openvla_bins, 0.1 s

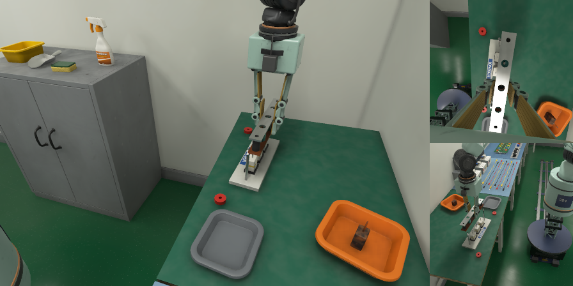R 150 -56 773, 1 84 55, 91 22 -34, 31. Base. Camera 543, 0 -83 -56

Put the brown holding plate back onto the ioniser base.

125 125 132 128 128 128 0 128 128 128
